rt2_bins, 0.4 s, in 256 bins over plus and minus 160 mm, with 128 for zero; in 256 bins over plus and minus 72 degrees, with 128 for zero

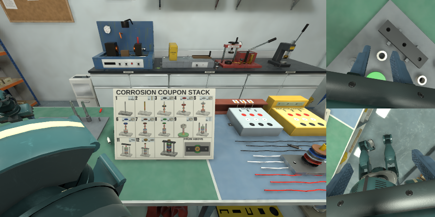R 334 -109 450, 0 0 -100, 0 -100 0, 110. L -9 901 74, 12 48 -87, 96 -26 -1, 38. Base. Head 44 34. Camera 92 63 500, 60 57 -56, 69 -72 0

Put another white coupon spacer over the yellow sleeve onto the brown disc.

0 128 128 128 128 128 128 0 128 128 128 128 128 128 167 129 127 128 128 128
